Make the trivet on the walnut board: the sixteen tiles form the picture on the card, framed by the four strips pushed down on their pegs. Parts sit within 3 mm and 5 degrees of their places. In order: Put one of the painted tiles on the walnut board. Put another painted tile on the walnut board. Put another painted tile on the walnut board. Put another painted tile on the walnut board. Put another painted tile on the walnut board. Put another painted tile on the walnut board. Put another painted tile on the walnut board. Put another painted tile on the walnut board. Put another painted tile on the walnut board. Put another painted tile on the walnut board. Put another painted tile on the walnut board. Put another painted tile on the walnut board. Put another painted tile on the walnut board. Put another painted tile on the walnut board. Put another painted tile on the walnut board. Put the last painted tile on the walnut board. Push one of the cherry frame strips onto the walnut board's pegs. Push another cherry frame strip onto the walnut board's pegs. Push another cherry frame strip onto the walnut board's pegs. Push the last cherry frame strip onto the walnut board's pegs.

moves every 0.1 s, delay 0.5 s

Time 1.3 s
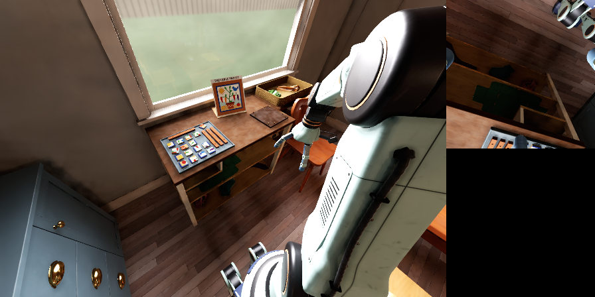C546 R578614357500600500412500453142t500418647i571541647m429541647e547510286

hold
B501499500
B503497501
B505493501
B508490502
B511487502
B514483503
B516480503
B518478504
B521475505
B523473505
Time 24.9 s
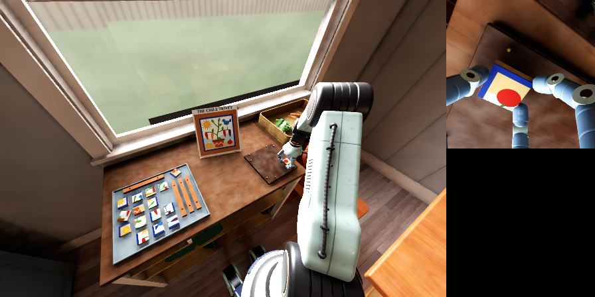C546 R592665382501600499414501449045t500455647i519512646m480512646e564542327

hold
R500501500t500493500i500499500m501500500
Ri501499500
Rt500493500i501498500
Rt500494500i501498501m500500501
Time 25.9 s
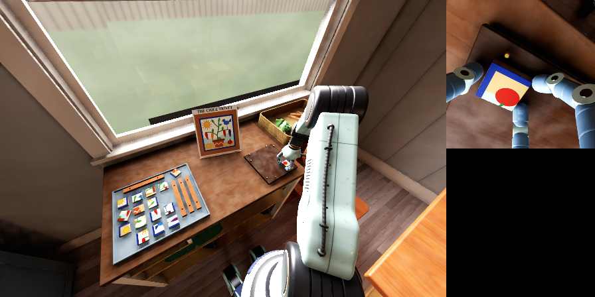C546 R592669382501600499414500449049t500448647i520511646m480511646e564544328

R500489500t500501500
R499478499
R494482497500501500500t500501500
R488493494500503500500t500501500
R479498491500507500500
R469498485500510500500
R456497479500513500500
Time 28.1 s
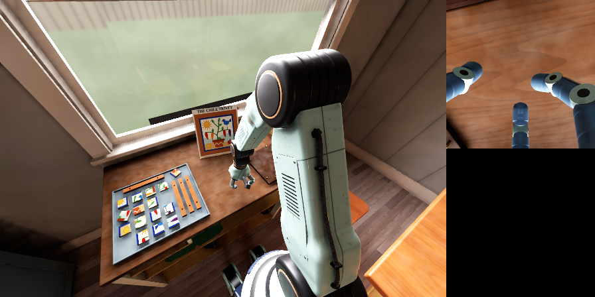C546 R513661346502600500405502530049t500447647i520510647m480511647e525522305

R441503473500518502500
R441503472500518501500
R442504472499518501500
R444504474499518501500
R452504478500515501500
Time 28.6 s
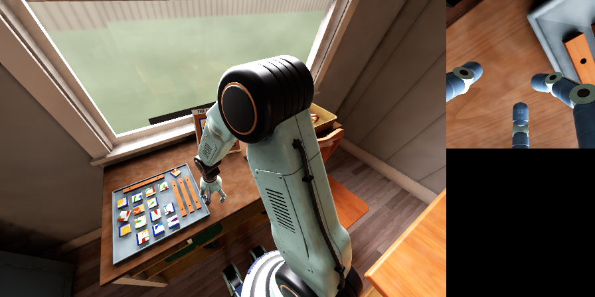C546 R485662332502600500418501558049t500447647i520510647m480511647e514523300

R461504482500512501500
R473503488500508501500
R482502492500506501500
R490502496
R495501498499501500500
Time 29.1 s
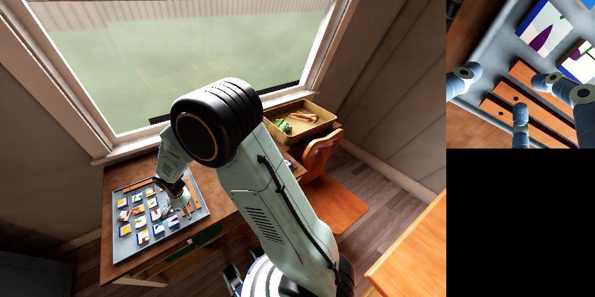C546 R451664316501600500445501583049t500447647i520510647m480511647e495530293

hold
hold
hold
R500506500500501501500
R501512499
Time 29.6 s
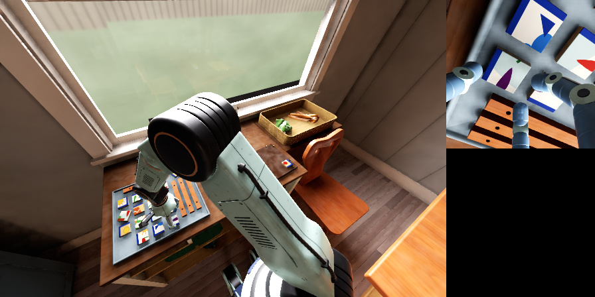C546 R442665312501600500453500588049t500447647i520510647m480511647e490533291

R501513499
R500511499
R499507500
R500504500
hold
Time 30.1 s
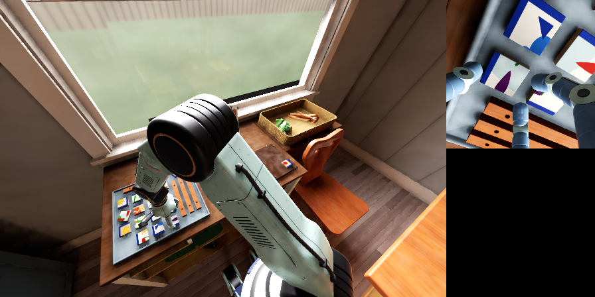C546 R442668312500600499454501589049t500447647i520510647m480511647e489534292

R500501500
hold
hold
Rt500507500i500502500m502499501
Ri497501500m502499500
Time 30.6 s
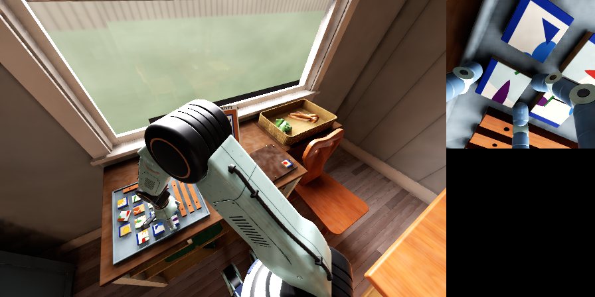C546 R442671312500600499454500589049t500447647i520510647m480511647e487536293

Rt500507499i497502500
Rt500507499i498500500
R500501500t500507499i499498500
Rt500507499i499497500
Ri500496500m501499500
Ri500498500
hold
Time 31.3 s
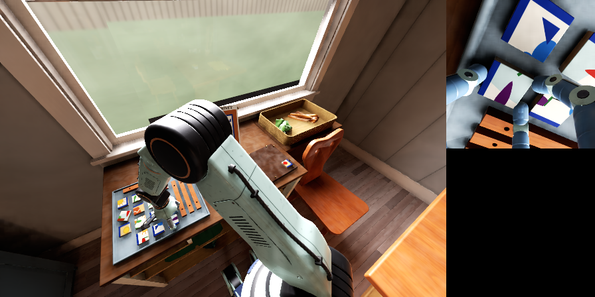C546 R442671312500600500454500589044t500453646i518512647m481511647e487536293

hold
R500496500
R500489500
R500485500
R500484500
R500490500
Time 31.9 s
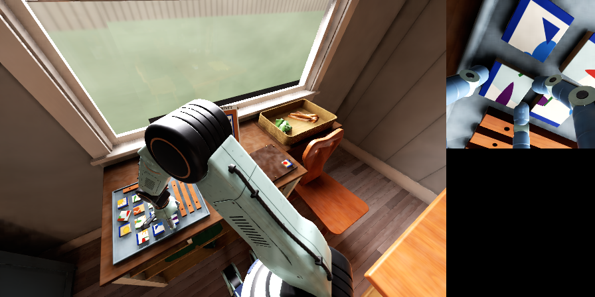C546 R442671312500600500454500589043t500455646i518512648m481512647e487536293

hold
hold
R505499503500498500500m501498500
R511498506500496500500
R521497512500494500500
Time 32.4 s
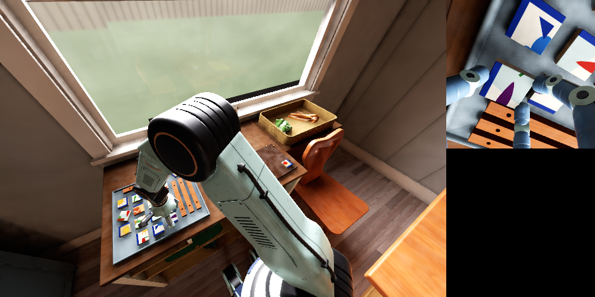C546 R442665312500600500454500589044t500455646i518512648m481513648e490533291

R530497517500491500500
R542496525500486500500
R551497530500483500500
R555497532500483500500
R555497532500482500500
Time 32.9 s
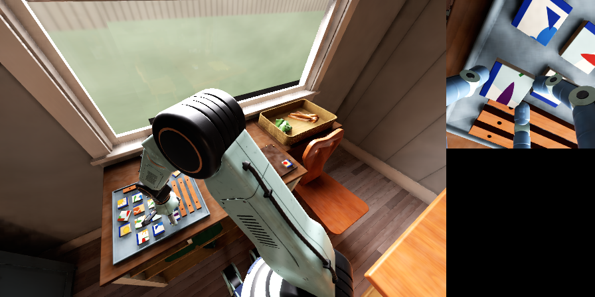C546 R447664315500600500449500586044t500455646i518512648m481513648e494531293

R554497531500482499500
R555497532501483499500
R556498533501482499500
R556498533500482499500
R555499532500482499500
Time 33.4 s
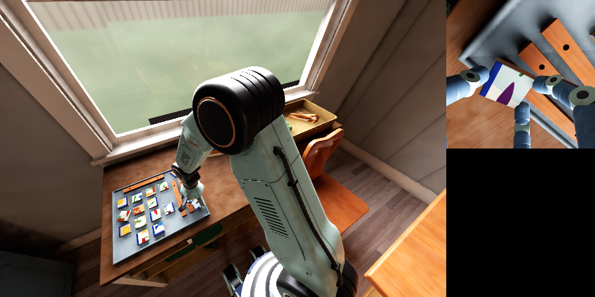C546 R474662330499600499425500566044t500455646i518512648m481513648e508525299

R555499532500482500500
R556499533500482500500
R555499532501483499500
R555500532501483499500
R556501533500482499500
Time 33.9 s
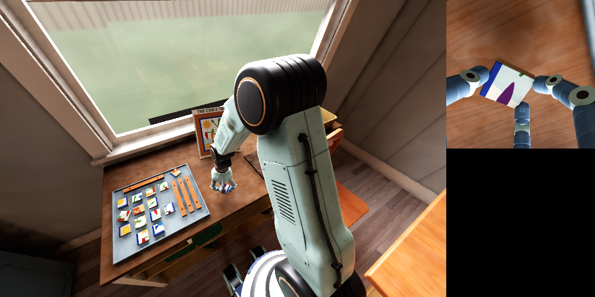C546 R501661346499600499409500541044t500455646i518512648m481513648e520524304

R556501534500482499500
R556501533500482499500
R555501532501482500500
R554502532501482500500
R556502533501482499500
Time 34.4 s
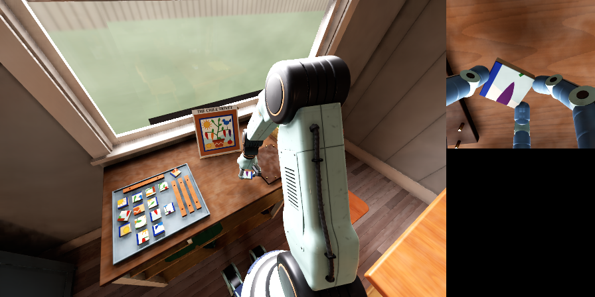C546 R532660363499600498400499509044t500455646i518512648m481513648e533526312

R554503532500483499500
R546503527500485500500
R536502521501488500500
R525501515501492499500
R516502510501495499500
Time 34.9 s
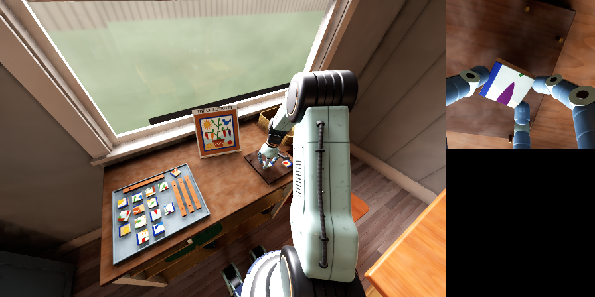C546 R563661380498600498403498474044t500455646i518512648m481513648e548534322

R510502506500497500500
R505500503
hold
R500500500501500499500
hold
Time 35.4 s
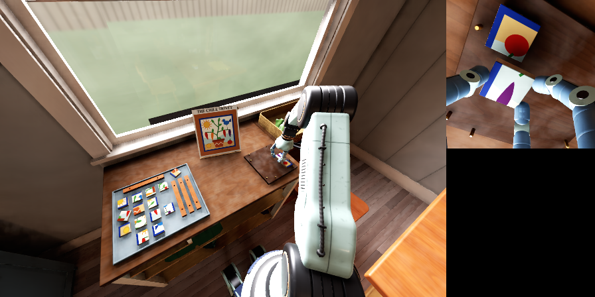C546 R583662392499600498412498453044t500455646i518512648m481513648e560544329

hold
R500505501501500502500
R500510501501500503500
R500512501
R500510500
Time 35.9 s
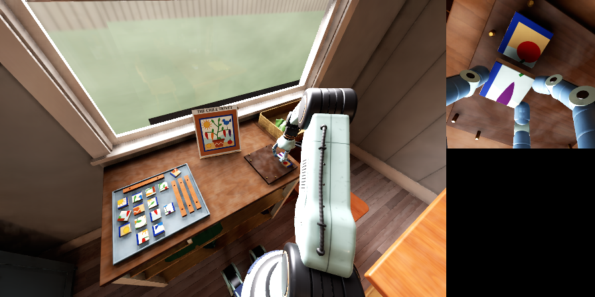C546 R585663393499600498413499451044t500455646i518512648m481513648e562546330

R500507499
R501505498
hold
R501501499
hold
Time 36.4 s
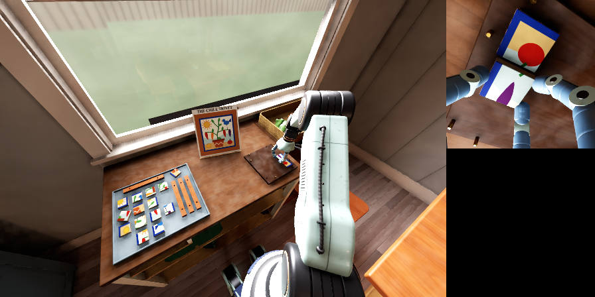C546 R585667393497600499413497451044t500455646i518512648m481513648e563549332

hold
Rt500494501i503499500m497499500
Rm497498500
Rt500493501m497498500
Rt500496500m497499500
Rt500499499
Ri502500500m499500500
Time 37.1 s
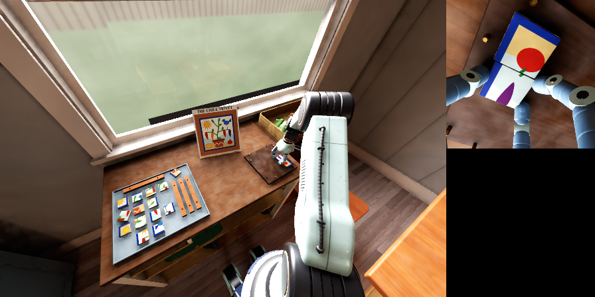C546 R586669393497600499413497451044t500455646i518513648m481513648e563549332

Rt500502499m501501499
Rm502500499
Rt500501500m502500499
Ri502499500m502500499
hold
hold
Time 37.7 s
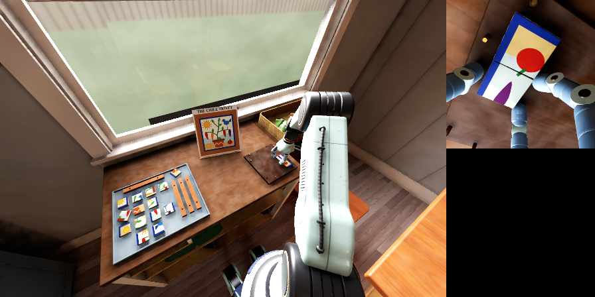C546 R586669393497600499413497451051t500449646i521512648m477512648e563549332

R499488500
R498477500i502500500
R494482498t500499500
R487493497500499500500
R475497496500498500500t500498501
R464498495500497500500
R449498492500496500500
R439498490500496500500
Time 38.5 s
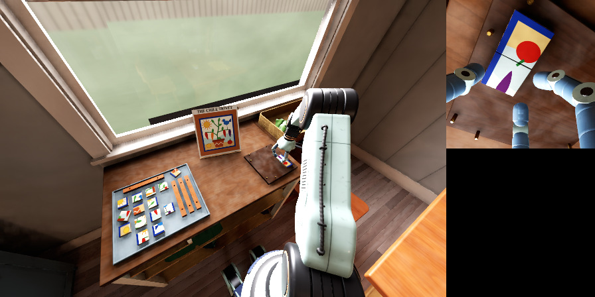C546 R585663393497600500413497451050t500450646i524511648m480512647e562546330

R435498489500495500500
R435498489500495500500
R434499489500495500500
R435499490500495500500
R436500489500495500500
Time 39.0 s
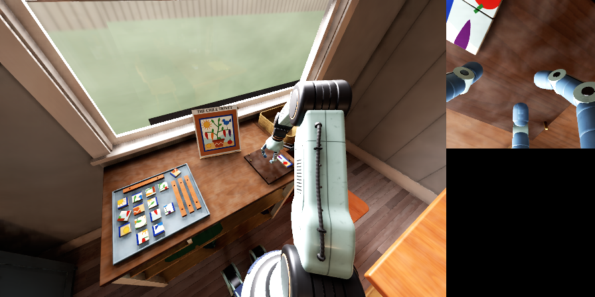C546 R565661390497600500415498447052t500448647i525511648m480512647e553541328

R434500489500495501500
R435501490500495501500
R434501490500495500500
R434501489500495500500
R434502488500495500500
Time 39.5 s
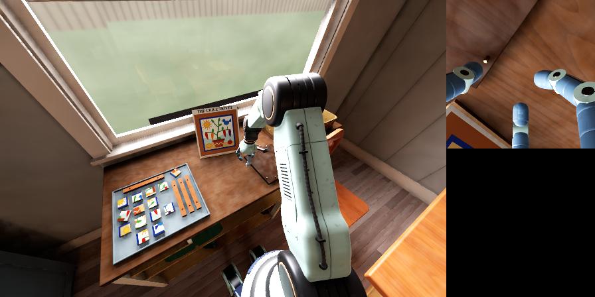C546 R525661383499600500422499438052t500448647i525511648m480512647e532536322

R434503489500494500500
R433503489500495501500
R435503489500495501500
R435503489500495500500
R435504490500495500500
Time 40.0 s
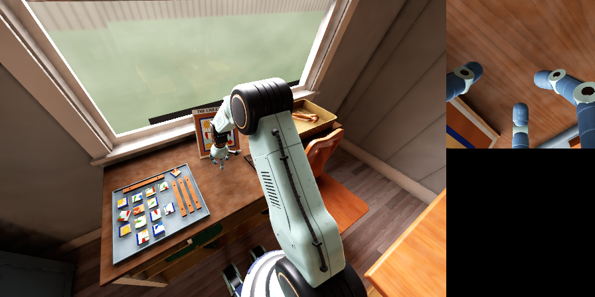C546 R493661379499600500427500432052t500448647i525511648m480512647e519538320

R435505490500495501500
R446504491500496501500
R458503493500497500500
R470503495500497500500
R480503497500498501500
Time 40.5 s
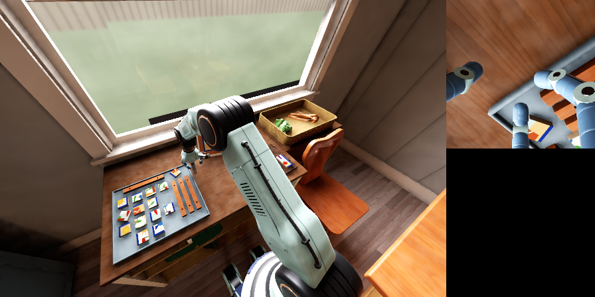C546 R456663373501600500434500425052t500448647i525511648m480512647e501547318

R488502498
R494501499
hold
hold
hold
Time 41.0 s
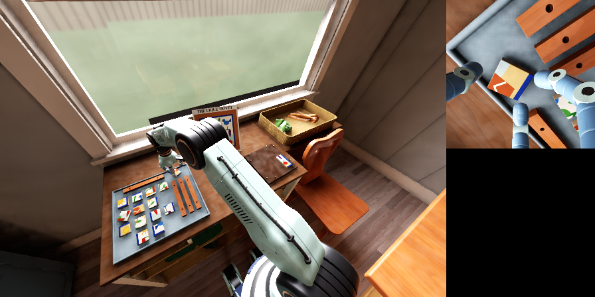C546 R432665369501600500440500420052t500448647i525511648m480512647e487560316

Ri494500499m502499500
hold
hold
hold
hold
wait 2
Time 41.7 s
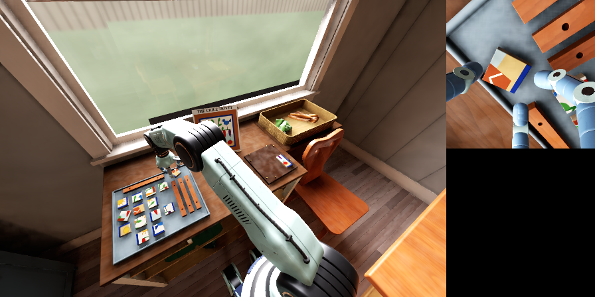C546 R430665369500600500440500420051t500448647i524511648m480512647e486562316

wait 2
R500506500500499500500
R500512500
R500513500
R500510500
R501507500
R501505500
hold
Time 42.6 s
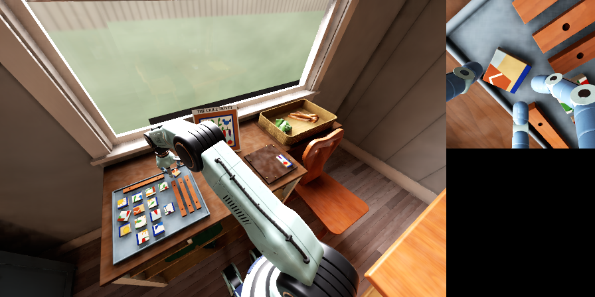C546 R430666369500600500440500420047t500448647i519511647m482511647e485562316

hold
Ri499499500
hold
Rt500507499i498499500m502499500
hold
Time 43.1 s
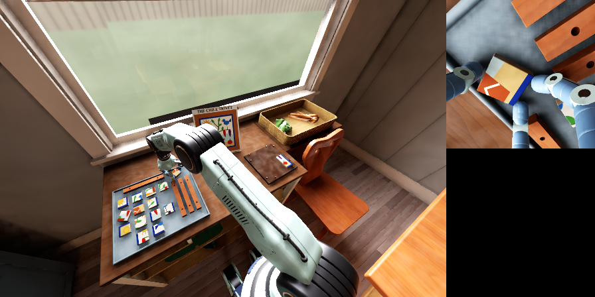C546 R430671369500600500440500420047t500448647i519511647m482511647e485565317

Rt500507499i498499500
Rt500506499m501498500
hold
Rt500505500i499498500m500497500
Ri499497500m500496500
hold
Ri500496500
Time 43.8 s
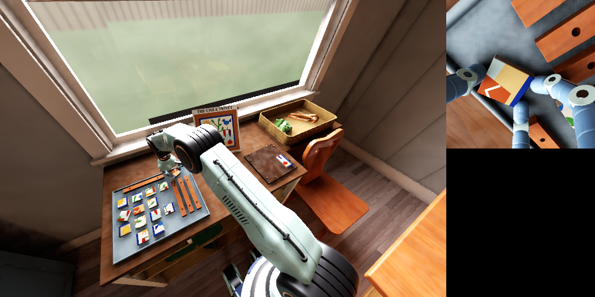C546 R430671369500600500440500420043t500452646i517511647m483511647e485565317

hold
hold
R500495501
R500489500
R500485500
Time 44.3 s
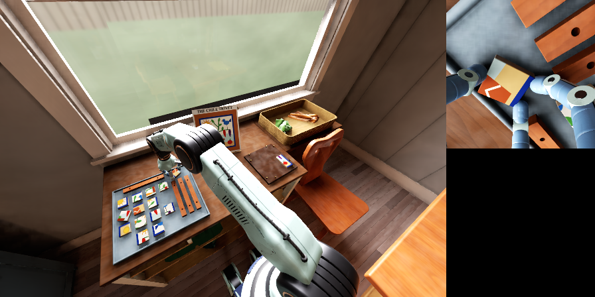C546 R430671369500600500440500420042t500453647i517510648m482510648e485565317

R500484500
R500489500
hold
hold
hold
R504499501500504499500
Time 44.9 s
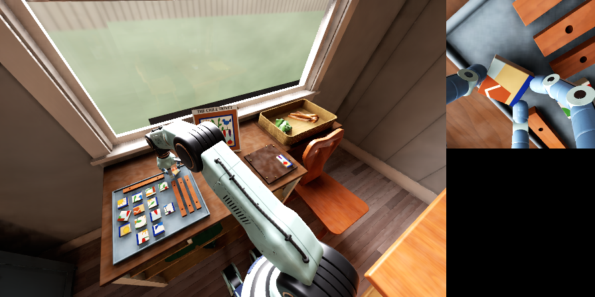C546 R430665369500600500440500420042t500453647i517510648m482510648e486562316

R510499501500509499500
R519498501500518500500
R529497501500527500500
R540496502500537500500
R549496503500545500500
R552496503500548499500
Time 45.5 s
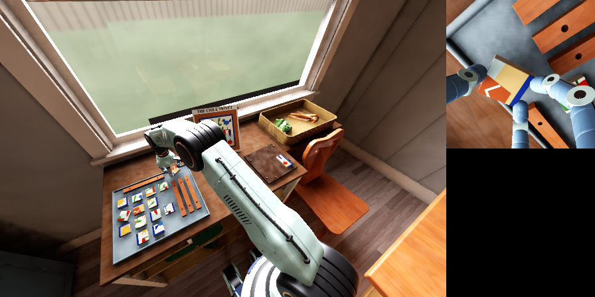C546 R431664369501600500438500421042t500453647i517510648m482510648e486561316

R552497503499549499500
R552498502499549499500
R551497502500548499500
R550497503500548499500
R551498503500548499500
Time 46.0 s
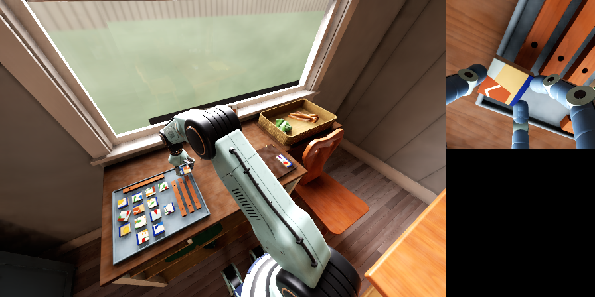C546 R452663370500600500403500477042t500453647i517510648m482510648e498547316

R551499503499548499500
R552499503499549499500
R552498503500549499500
R553499502500549499500
R552499502500549499500
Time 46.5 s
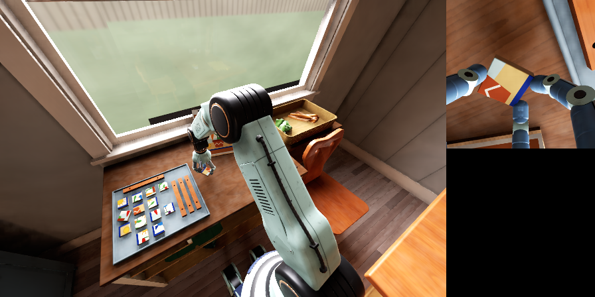C546 R477661371500600499418500558042t500453647i517510648m482510648e510539317

R551499503500549498500
R551499503499548498500
R551500503499548499500
R552501502500549499500
R551501502500547498500
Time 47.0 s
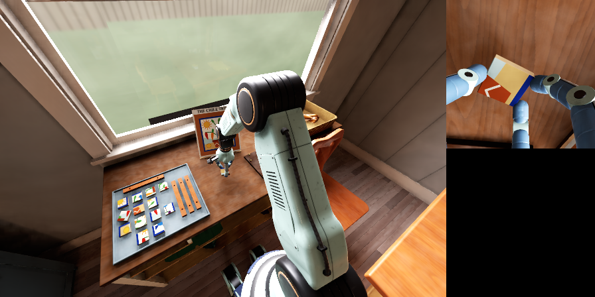C546 R509661372500600499507501600042t500453647i517510648m482510648e526532317

R551501503500548498500
R552501503500549498500
R552501503500548498500
R552501503500548498500
R552502503500549498500
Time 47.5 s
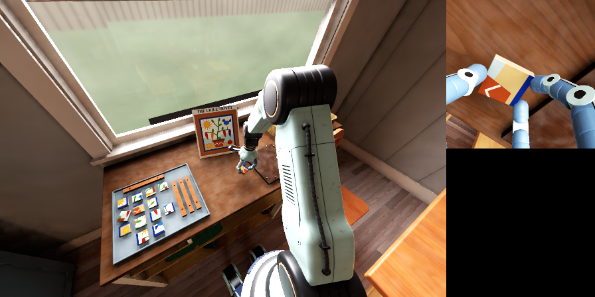C546 R535661373500600498579501561042t500453647i517510648m482510648e536531318

R549502503500547498500
R542502502500541499500
R534502501500532499500
R523501501500522498500
R516501501500515498500
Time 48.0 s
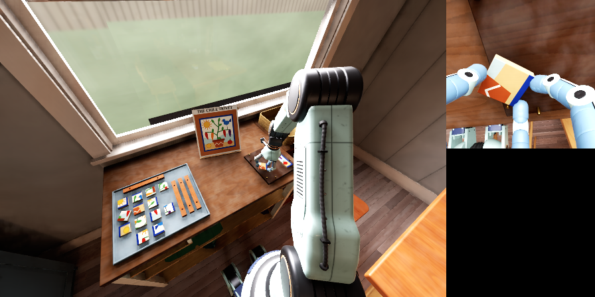C546 R564661374500600497596499473042t500453647i517510648m482510648e549532321

R509501501500508499500
R504501500500504500500
R501500500
hold
R500500500
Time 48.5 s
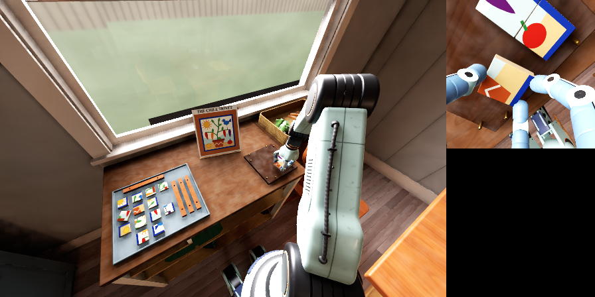C546 R584662375500600497557498418042t500453647i517510648m482510648e560536322

hold
R500501500
R500505500
R500509501501500499500
R500511501
R500510500
R501508501
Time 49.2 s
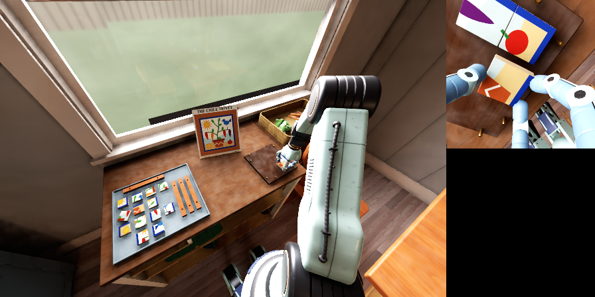C546 R587663375500600497549497413042t500453647i517510648m482510648e561536323

R502505501
hold
R501501500
hold
hold
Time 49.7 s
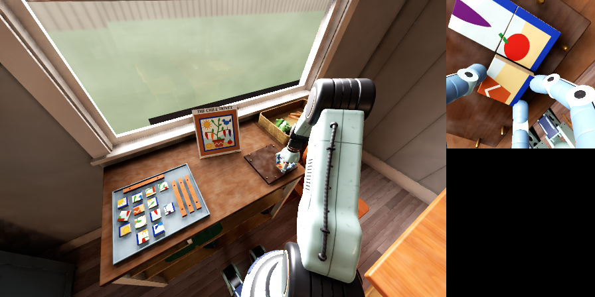C546 R587667375501600498549497413042t500453647i517510648m482510648e562539325

Rt500494500i502501500m498501500
Rt500493500
Rt500493500m499502500
Rt500496500i502501500m499501500
Rt500499500i502501500m498501500
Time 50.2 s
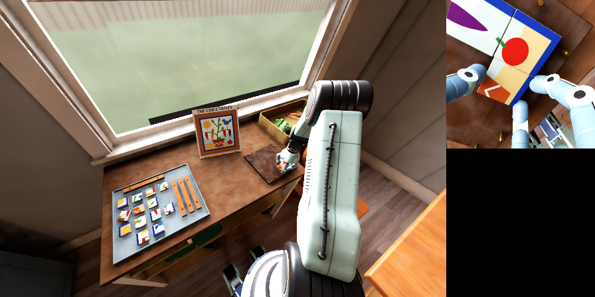C546 R588669376501600498549497413042t500452647i517510648m482510648e562540326

Rt500501500
Rt500502500i500500501
Rm500500499
hold
Ri499499500
hold
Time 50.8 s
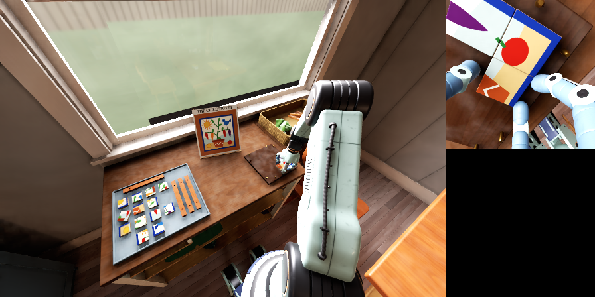C546 R588669376501600498549497413050t500446647i519511648m480512648e562540326

Ri499499499
R500499500i498499499
R500488500
R500478499500499500500i500501500
R496483498500495500500t500501500i502501500
R490493497499490501500i502501499
R480498494499482501500
R470498491500472501500
R459498486500460501500
R451498484500452501500
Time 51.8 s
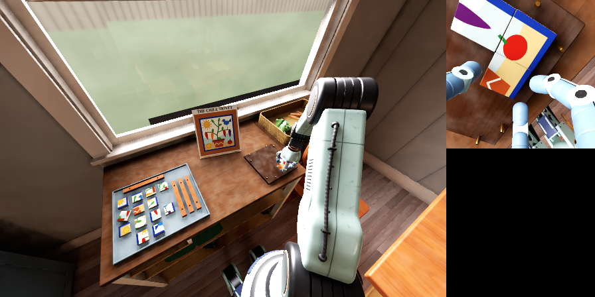C546 R588664375501600498550498413048t500447647i517510647m480511647e561537323

R448499483499449501500
R447499483499449501500
R448499483499449502500
R446499482499448502500
R446500482499448502500
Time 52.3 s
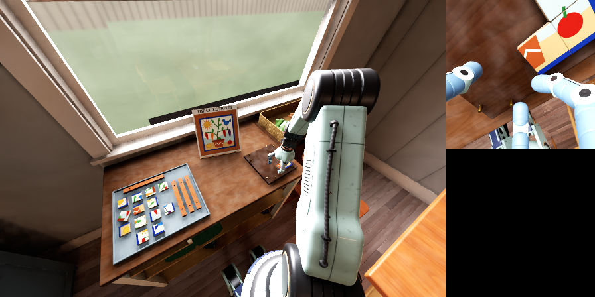C546 R572661370501600498588498452049t500447647i519511646m480511647e551530318

R448500483499448502500
R448499484500449502500
R446500483499448502500
R448500483499449501500
R447500483499448502500
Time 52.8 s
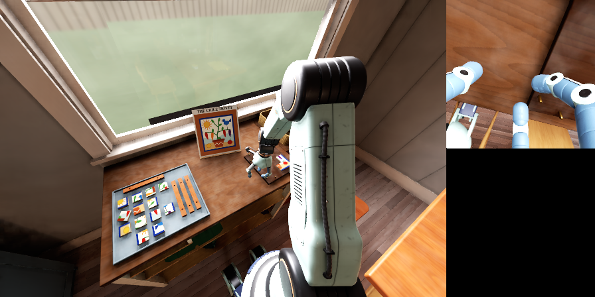C546 R542661361502600498588499547049t500447647i519511646m480511647e537526313

R448500483499449502500
R447501483500448502500
R448501483500449502500
R447501483499449501500
R446501483499448501500
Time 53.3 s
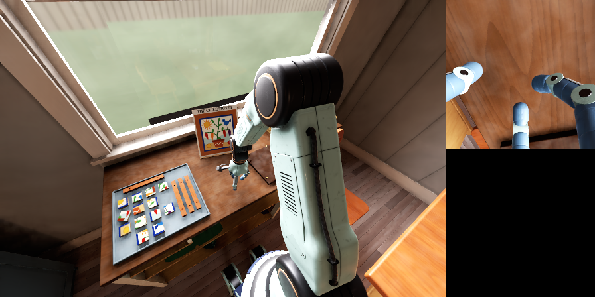C546 R516661353502600499518501598049t500447647i519511646m480511647e526524308

R446502483499448501500
R447502482500448501500
R448502483500449502500
R447502483499448502500
R448502483499449501500
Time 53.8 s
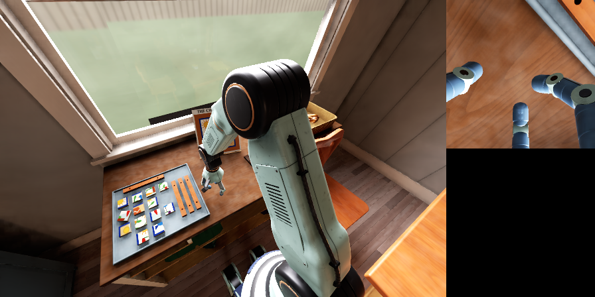C546 R487661344501600499428502569049t500447647i519511646m480511647e514526304

R448502483500449501500
R448502483500449501500
R448503483500449501500
R448503483500449501500
R447503483500449501500
